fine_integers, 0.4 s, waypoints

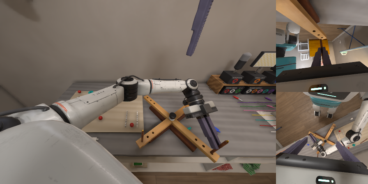R 372 7 474, 0 0 -100, 0 100 0, 128. L 437 -118 133, -54 -68 -50, 79 -62 0, 8. Base. Head 36 40. Camera 139 49 529, 62 44 -64, 58 -81 0
37214,747,47398,-8,31414,-5,12800,43685,-11789,13290,21524,10491,-12512,850,0,0,0,6198,7002

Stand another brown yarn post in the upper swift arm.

37232,743,47393,-3,31416,4,12800,43542,-12022,13135,21534,10512,-12514,47,7,0,4,6202,7002
